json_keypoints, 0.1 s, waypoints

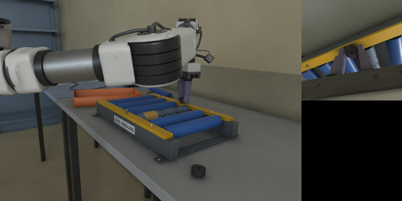R 781 40 875, 1 0 -100, -5 -100 0, 27. Base. Camera 342 -560 1043, 45 86 -24, 89 -46 2
{"arm": {"points": [779.8, 40.0, 995.2, 781.8, 63.1, 875.1, 779.4, 16.5, 875.2]}, "base": [0.0, 0.0, 0.000]}

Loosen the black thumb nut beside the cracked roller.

{"arm": {"points": [780.3, 41.8, 993.8, 772.4, 57.4, 873.5, 788.5, 22.6, 874.0]}, "base": [0.4, 0.1, 0.001]}
